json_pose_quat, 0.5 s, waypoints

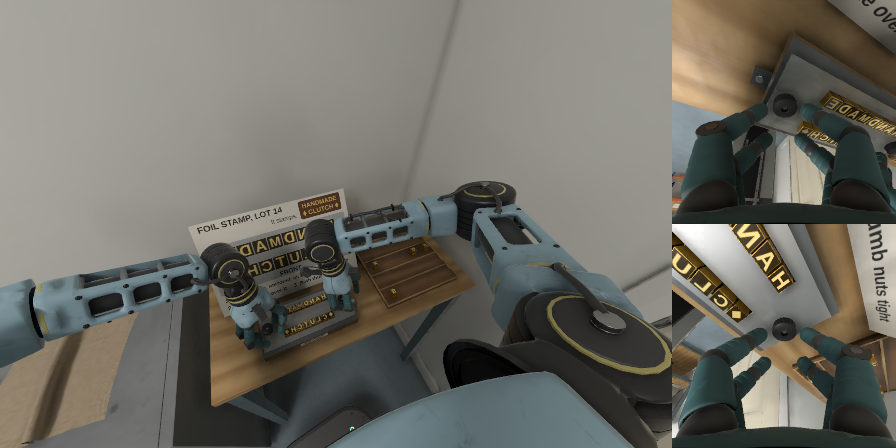R 355 -200 908, -18 -22 -96, 77 -64 0, 33, tips 18 -25 131, 19 24 131, -19 23 131, -19 -23 131. L 370 6 908, -27 -10 -96, 34 -94 0, 33, tips 19 25 131, 19 -24 131, -19 -21 130, -19 20 130. Base. Head -28 45. Camera 126 -39 1460, 62 -34 -71, -48 -88 0
{"right": {"position": [0.355, -0.200, 0.908], "rotation": [0.060, 0.896, 0.419, -0.131], "gripper": 0.033, "thumb": [0.018, -0.025, 0.131], "index": [0.019, 0.024, 0.131], "middle": [-0.019, 0.023, 0.131], "ring": [-0.019, -0.023, 0.131]}, "left": {"position": [0.370, 0.006, 0.908], "rotation": [0.024, 0.975, 0.171, -0.142], "gripper": 0.033, "thumb": [0.019, 0.025, 0.131], "index": [0.019, -0.024, 0.131], "middle": [-0.019, -0.021, 0.130], "ring": [-0.019, 0.020, 0.130]}, "base": [0.000, 0.000, 0.000], "head": [-0.497, 0.785]}

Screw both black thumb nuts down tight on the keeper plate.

{"right": {"position": [0.375, -0.201, 0.909], "rotation": [0.131, 0.440, 0.886, -0.065], "index": [0.019, 0.025, 0.131], "middle": [-0.019, 0.024, 0.131], "ring": [-0.019, -0.024, 0.131]}, "left": {"position": [0.387, -0.005, 0.908], "rotation": [0.111, 0.653, 0.743, -0.096], "thumb": [0.019, 0.024, 0.131], "middle": [-0.019, -0.024, 0.131], "ring": [-0.019, 0.024, 0.131]}}
